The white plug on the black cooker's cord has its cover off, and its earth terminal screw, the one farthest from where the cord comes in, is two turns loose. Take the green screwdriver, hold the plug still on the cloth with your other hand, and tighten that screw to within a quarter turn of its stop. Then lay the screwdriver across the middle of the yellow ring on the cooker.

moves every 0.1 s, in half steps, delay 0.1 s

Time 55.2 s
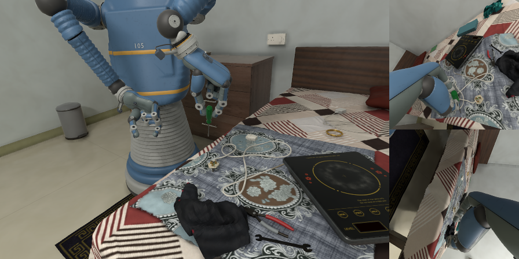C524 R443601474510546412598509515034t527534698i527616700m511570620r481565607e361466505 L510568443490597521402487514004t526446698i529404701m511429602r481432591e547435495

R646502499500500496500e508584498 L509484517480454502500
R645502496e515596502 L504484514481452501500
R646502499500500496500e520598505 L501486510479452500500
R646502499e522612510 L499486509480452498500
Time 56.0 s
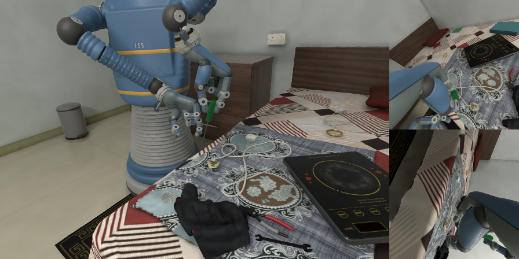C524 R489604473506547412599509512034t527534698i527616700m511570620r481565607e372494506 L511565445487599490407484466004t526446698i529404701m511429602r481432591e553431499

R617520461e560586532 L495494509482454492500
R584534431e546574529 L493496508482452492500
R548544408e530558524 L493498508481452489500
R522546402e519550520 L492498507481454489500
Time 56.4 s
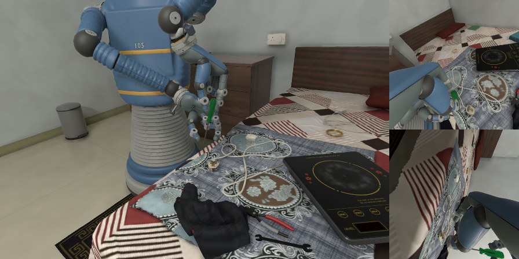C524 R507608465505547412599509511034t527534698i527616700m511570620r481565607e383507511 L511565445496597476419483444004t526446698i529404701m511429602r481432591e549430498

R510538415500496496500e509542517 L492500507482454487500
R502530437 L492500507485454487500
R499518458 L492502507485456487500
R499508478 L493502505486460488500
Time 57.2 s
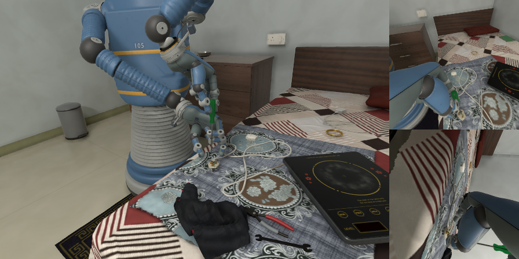C524 R510616450507547412599508512034t527534698i527616700m511570620r481565607e386514514 L511566445522591465448481417004t526446698i529404701m511429602r481432591e536431491

hold
hold
hold
R498502487
R499510474
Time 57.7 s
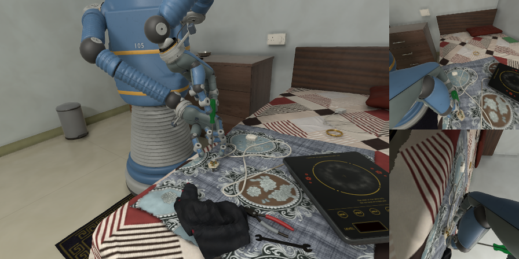C524 R510616450507547412599508512034t527534698i527616700m511570620r481565607e386514514 L511566445524591465450481416004t526446698i529404701m511429602r481432591e535431491

R500518461
R500522456
R501526462500498500500e516536521
R501526470
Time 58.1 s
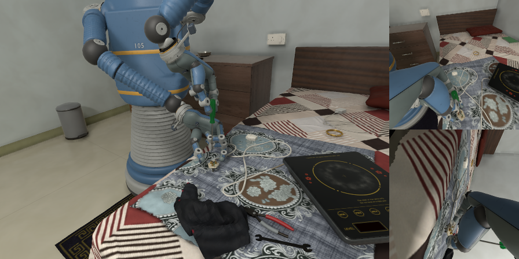C524 R510619444507547412599508512034t527534698i527616700m511570620r481565607e388516516 L511566445524591465450481416004t526446698i529404701m511429602r481432591e535431491

R499520486
R499510495
hold
Rt500505500i500495500
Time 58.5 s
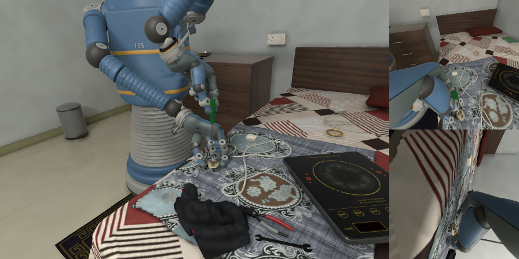C524 R510623441508547412599508513034t527534698i527616700m511570620r481565607e389520518 L511566445524591465450481416004t526446698i529404701m511429602r481432591e535431491

Rt500506500
Ri501494500
Rt500504500i501494500
Rt500503500i501494500
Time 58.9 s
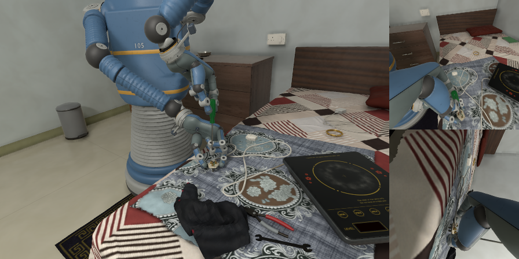C524 R510623441508547412599508513026t527539698i528611700m511570620r481565607e389521518 L511566445524591465450481416004t526446698i529404701m511429602r481432591e535431491

Rt499503500i500494500
Rt499503500i500494500
Rt500501500i500498499m500500499
Rt501504499i501496498m500500497r500500497
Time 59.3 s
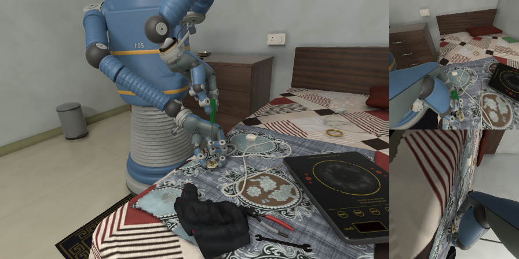C524 R510623441508547412599508513021t526541698i528606701m511570620r481565607e389521518 L511566445524591465450481416004t526446698i529404701m511429602r481432591e535431491

Rt501507498i501493498m500499495r500500495
Rt501508498m500499495
Ri501493499m500500495r500500495
Ri501492499m500500495r500500495
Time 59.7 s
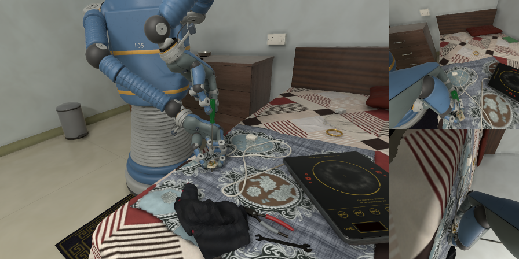C524 R510623441508547412599508513020t527542697i528605700m511569615r481565602e389521518 L511566445524591465450481416004t526446698i529404701m511429602r481432591e535431491

Rm500500495
Rm500500495r500501496
Rm500500495r500501496
Rm500500495r500501496
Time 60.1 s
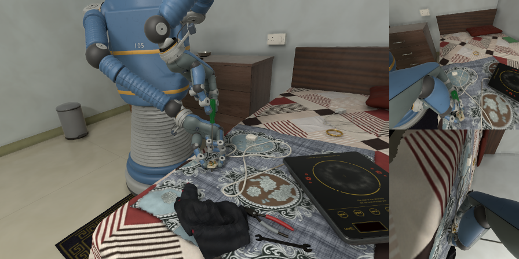C524 R510623441508547412599508513020t527542697i528605700m511570608r481565596e389521518 L511566445524591465450481416004t526446698i529404701m511429602r481432591e535431491

Rm500500495r500501496
hold
Rm500502497r500502497
R498494503
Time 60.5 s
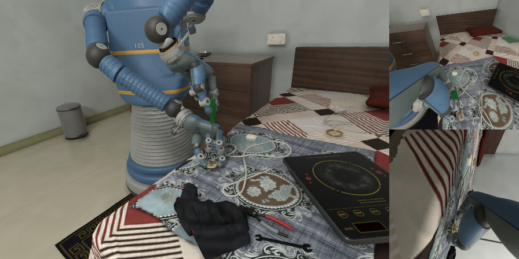C524 R510623441508547412599508513020t527542697i528605700m511570603r481567592e389521518 L511566445524591465450481416004t526446698i529404701m511429602r481432591e535431491

hold
hold
hold
R499490502500498500500 L498496503498494499500
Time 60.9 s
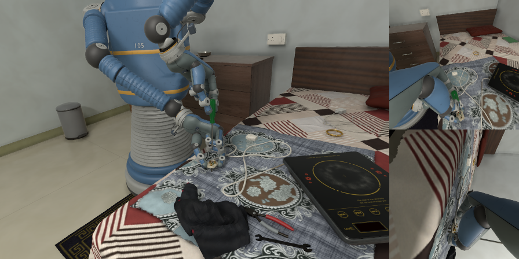C524 R510623441508547412599508513021t527542697i528605700m511572601r481568590e389520518 L511566445524591465450481416004t526446698i529404701m511429602r481432591e535431491

R499486502498494499500 L496498502499488502500
R496486502497484501500 L494498503498478503500
R495490501496474500500 L493500505498470503500
R495494501493466500500 L492500507497462505500
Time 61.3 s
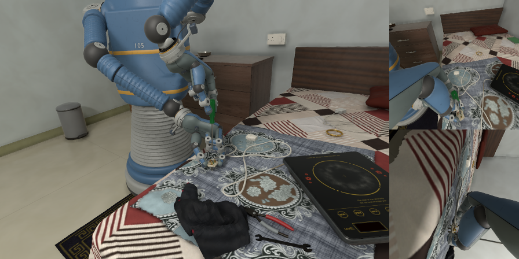C524 R511621441512546412598508517021t527542697i528605700m511572601r481568590e387520517 L510566445525591466456480412004t526446698i529404701m511429602r481432591e535432491

R494496503491460499500 L489502507497456505500
R494500503489460498500e434582527 L489502507496452507500
R493504505491464499500e435614548 L490502506496452507500
R492506502491472499500e448628567 L492502507496452507500
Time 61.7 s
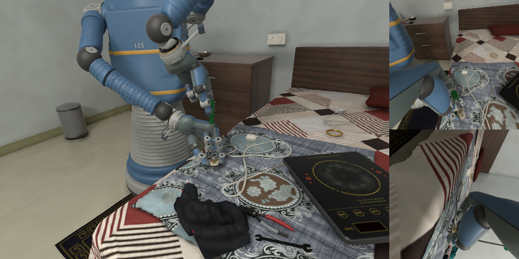C524 R512621442530542415592509537021t527542697i528605700m511572601r481568590e379524517 L509567447531591472479477405004t526446698i529404701m511429602r481432591e536434490

R488508500493480500500 L492504507494452506500
R485506498494488499500t500508499i501491498r500501500 L492510507495456504500
L492520507495462504500
L494530503496474502500
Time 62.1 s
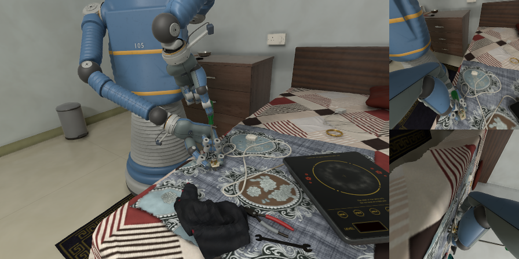C524 R511623441540540418587511548021t527542698i528605700m511572601r481569590e372539525 L508569448535591478506475403004t526446698i529404701m511429602r481432591e538437490

R497494505498500499500 L498536503
L499528502499496502500
L499514502
R500492504
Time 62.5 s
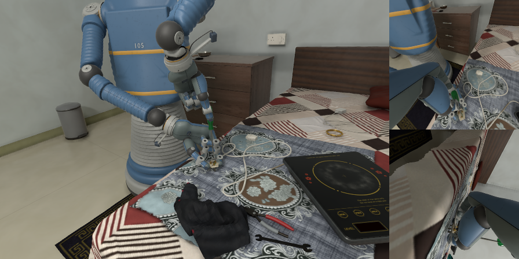C524 R511623441540540418587511548021t526542698i528605700m511572601r481569590e370544528 L508574448536591481514474404004t526446698i529404701m511429602r481432591e539440488

hold
hold
hold
hold
hold
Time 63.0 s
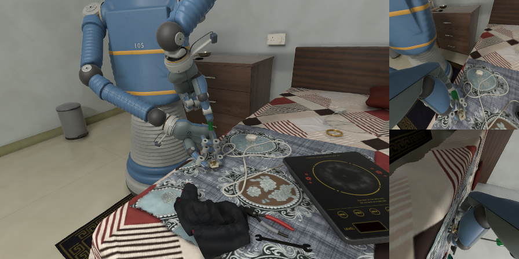C524 R511623441540540418587511548021t526542698i528605700m511572601r481569590e370544528 L508575448535592480514474404004t526446698i529404701m511429602r481432591e539441488

R499490506
hold
R499490506
hold
hold
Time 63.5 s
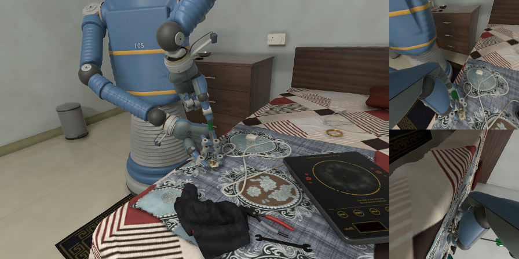C524 R511623441540540417587511548021t526542698i528605700m511572601r481569590e370543527 L508575448535592480514474404004t526446698i529404701m511429602r481432591e539441488

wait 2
L499502506496500500500
L499508509494498499500
L499514513488498497500
L498518515486498496500
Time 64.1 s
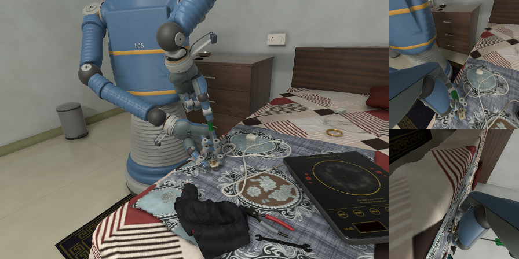C524 R511623441540540417587511548021t526542698i528605700m511572601r481569590e370543527 L508575448536591479514473405004t526446698i529404701m511429602r481432591e539440489

L496516514488498497500
L497512512489500498500
L498506508
hold
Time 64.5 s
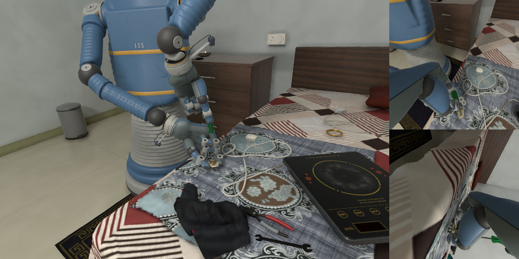C524 R511623441540540417587511548021t526542698i528605700m511572601r481569590e370543527 L508579450538589473514466407004t526446698i529404701m511429602r481432591e539439489

hold
hold
hold
hold
L496498502
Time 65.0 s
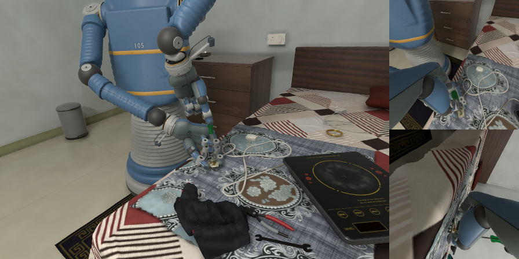C524 R511623441540540418587511548021t526542698i528605700m511572601r481569590e370543527 L508579450537588472514465408004t526446698i529404701m511429602r481432591e539439489

hold
L497500501
hold
L500500500
hold
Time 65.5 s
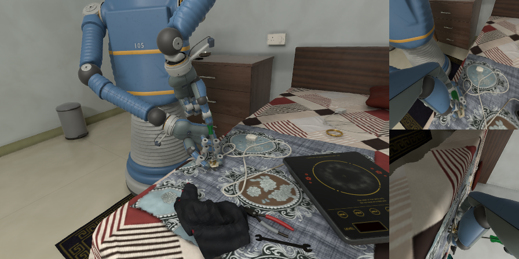C524 R511623441540540418587511548021t526542698i528605700m511572601r481569590e370543527 L507580450537588472514465407004t526446698i529404701m511429602r481432591e539439489

L499500502
L499500502
L499500502
L499500502
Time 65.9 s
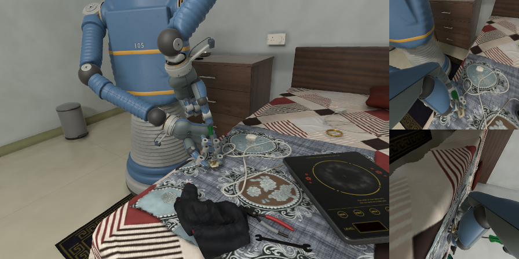C524 R511623441540540418587511548021t526542698i528605700m511572601r481569590e370543527 L508580450537589472514465407004t526446698i529404701m511429602r481432591e539440489

L499500502
L500500500
L500500500
hold
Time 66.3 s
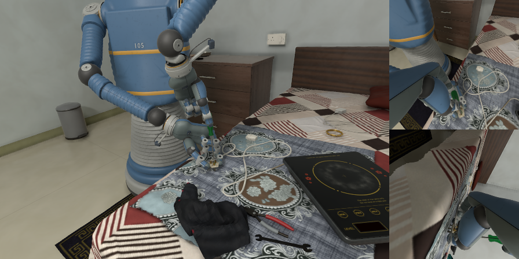C524 R511623441540540418587511548021t526542698i528605700m511572601r481569590e370543527 L508581450537588472514465408004t526446698i529404701m511429602r481432591e539440489

L499496502
hold
hold
hold
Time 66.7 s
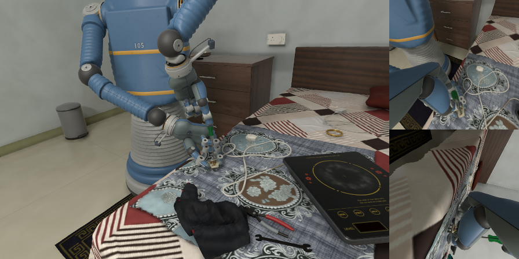C524 R511623441540540418587510548021t526542698i528605700m511572601r481569590e370543527 L508581449537588472514465408004t526446698i529404701m511429602r481432591e539440489

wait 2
L496496502
L492496502
L490496501
L488496500
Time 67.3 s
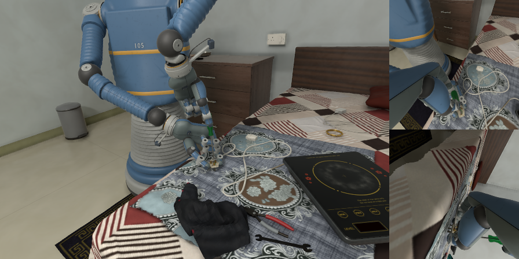C524 R511623441540540418587510548021t526542698i528605700m511572601r481569590e370543527 L507581449537589472514465408004t526446698i529404701m511429602r481432591e539440489

L490496501
L489496503
L492496502
L492496502
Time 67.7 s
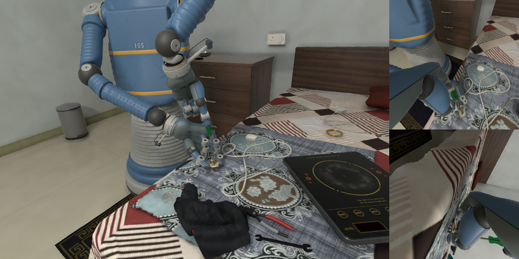C524 R511623441540540418587510548021t526542698i528605700m511572601r481569590e370543527 L506581449537588472514465407004t526446698i529404701m511429602r481432591e537440488

R498494503
hold
hold
hold
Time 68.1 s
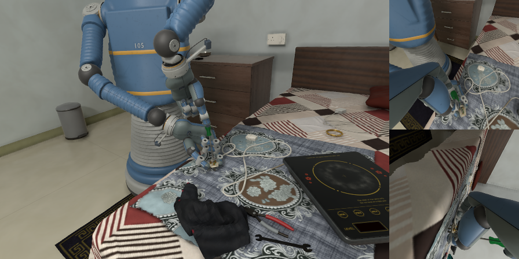C524 R511623441540540417587511548021t526542698i528605700m511572601r481569590e370543527 L505581449537588472514465407004t526446698i529404701m511429602r481432591e537440488

L505494496504500500500
L511494488508500502500
L515492481512500503500
L517494478514500504500
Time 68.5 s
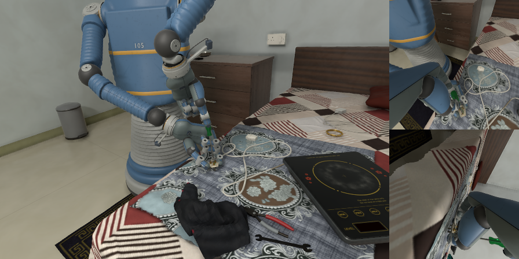C524 R510623441540540417587511548021t526542698i528605700m511572601r481569590e370543527 L506581448537589474514467407004t526446698i529404701m511429602r481432591e537441488

L511494485511500502500
hold
hold
hold
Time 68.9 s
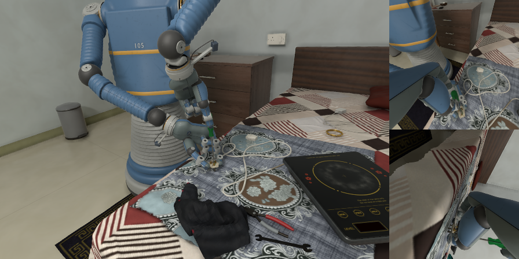C524 R511623441540540418587511548021t526542698i528605700m511572601r481569590e370543527 L508580446535591480515474405004t526446698i529404701m511429602r481432591e537444487

hold
L500498500499504497500
L500498500500512496500
L501496503501522494500
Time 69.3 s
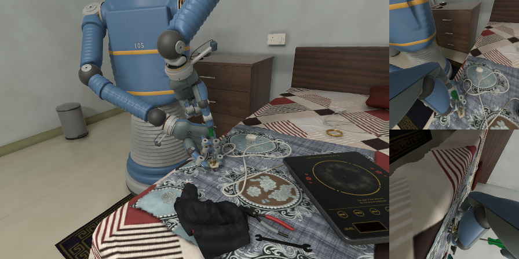C524 R511623441540540418587511548021t526542698i528605700m511572601r481569590e370543527 L508580446536591479514473405004t526446698i529404701m511429602r481432591e537444487

L500498504501536491500
L501498505500544488500
L500498507501550487500
L500500507502550485500
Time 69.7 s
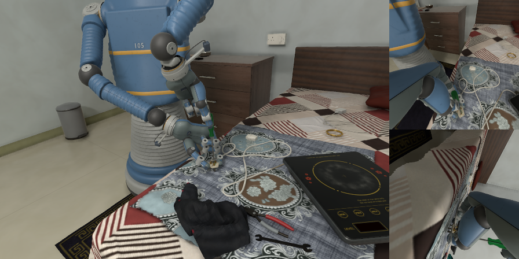C524 R511623441540540417587511548021t526542698i528605700m511572601r481569590e370543527 L508580446536589473494473404004t526446698i529404701m511429602r481432591e533443486

L502500508502550485500
L500498507502550485500
L502498508502550485500
R499492506 L502498508504550486500
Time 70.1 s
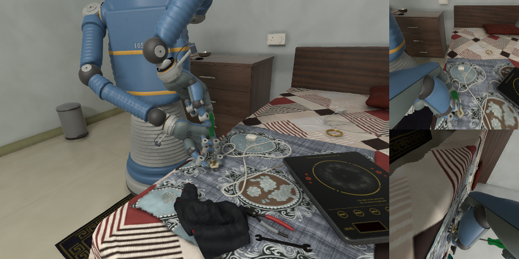C524 R511623441540540417587510548021t526542698i528605700m511572601r481569590e370543527 L508580446534587463465475410004t526446698i529404701m511429602r481432591e527440485

L502500508504550486500
L502500508504550486500
L503498506502550485500
L503498506501550487500
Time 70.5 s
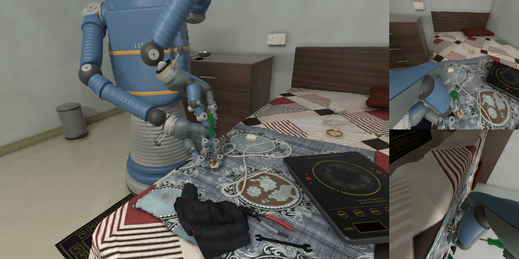C524 R511623441540540417587510548021t526542698i528605700m511572601r481569590e370543527 L509580447529585456439480423004t527446698i529404701m511429602r481432591e521437485

Rt501509499i501490498 L503498506501550487500
L504498505502550485500
L506498506502550485500
Rt500511498i501490498 L506498506504548486500
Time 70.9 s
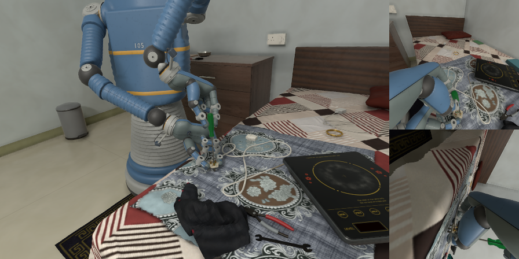C524 R511623441540540417587510548021t527542698i528604700m511572601r481569590e370543527 L509580447521583449419486444004t526446698i529404701m511429602r481432591e516434485

L506498506504548486500
L504498505504548486500
L505496503502550485500
L505496503501550487500
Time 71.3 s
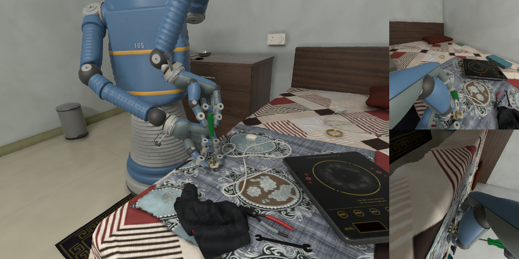C524 R511623441540540417587511548021t526542698i528605700m511572601r481569590e370543527 L510581447513583445405493468004t527446698i529404701m511429602r481432591e513431486

L505498503501550487500
L507498504501550487500
L505498503502550485500
L505496503502548485500
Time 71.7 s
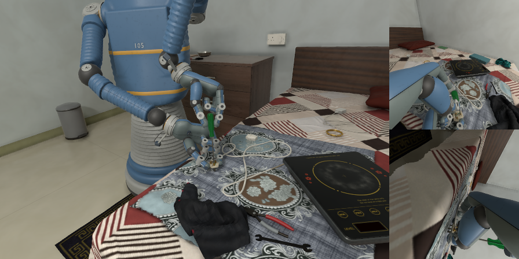C524 R511623441540540417587511548021t526542698i528605700m511572601r481569590e370543527 L510580447502583444400501497004t527446698i529404701m511429602r481432591e510430486

L504496500502548485500
L506496501502548485500
L507496500501550487500
L505496499501550487500
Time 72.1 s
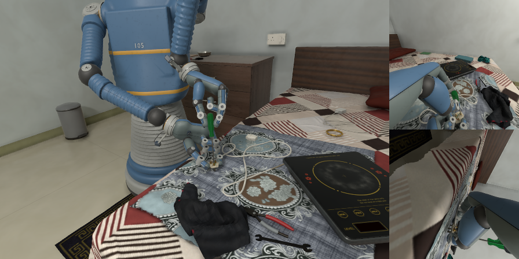C524 R511623441540540417587510548021t526542698i528605700m511572601r481569590e370543527 L511580447493583445403509525004t527446698i529404701m511429602r481432591e508429486

L505496499501550487500
L505496499502548485500
L505496499502548485500
L504496498501548487500
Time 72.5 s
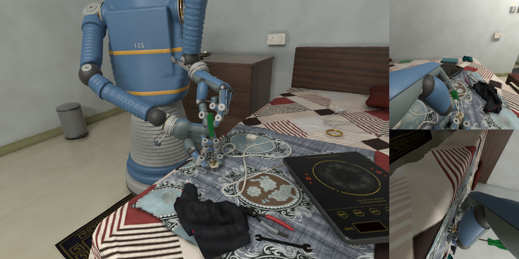C524 R511623441540540417587511548021t526542698i528605700m511572601r481569590e370543527 L511580447484585450415515551004t527446698i529404701m511429602r481432591e510429487

L504496498501550487500
L505496496501550487500
L505496496499550486500
L505494496499548486500
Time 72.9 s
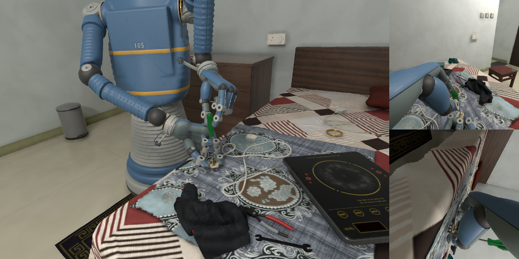C524 R511623441540540418587510548021t526542698i528605700m511572601r481569590e370543527 L511580446477587456435520573004t527446698i529404700m511429602r481432591e512428487

L505496496501548487500
L503496495501548487500
L503496495501550487500
L502494497501546487500
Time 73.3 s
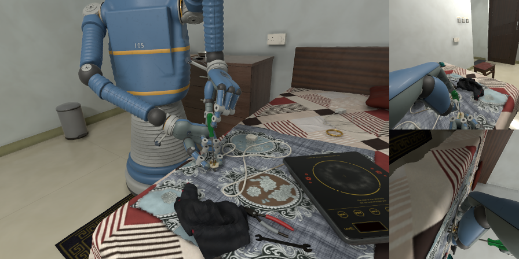C524 R511623441540540417587511548021t527542698i528605700m511572601r481569590e370543527 L512580446472589464459523588004t527446698i529404700m511429602r481432591e515427488

L503494495500538488500
L501496498501526491500
L501496498500514496500
hold
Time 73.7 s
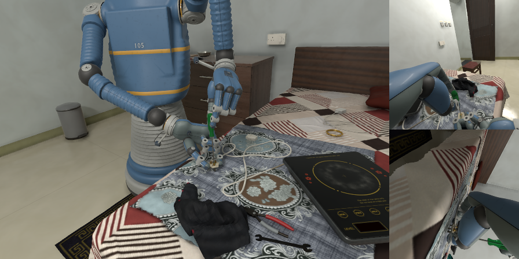C524 R511623441540540417587511548021t526542698i528605700m511572601r481569590e370543527 L512580446471591470480525595004t527446698i529404701m511429602r481432591e516425489

hold
hold
hold
L498496503499494502500
L497494505499488502500
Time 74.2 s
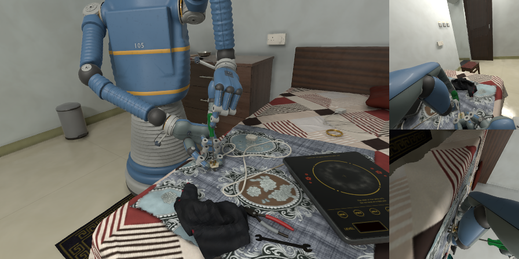C524 R511623441540540417587511548021t526542698i528605700m511572601r481569590e370543527 L512580445471591471481524595004t527446698i529404701m511429602r481432591e516425489

L497492505499488502500
L497488505499492502500
L497482505
L499480506
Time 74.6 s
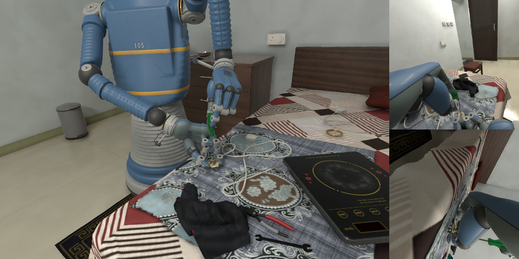C524 R511623441540540417587510548021t526542698i528605700m511572601r481569590e370543527 L512579446471591469475525594004t527446698i529404701m511429602r481432591e516425489

L499482506499492502500
L498488508500484504500
L496492507498472508500
L495494509498462511500
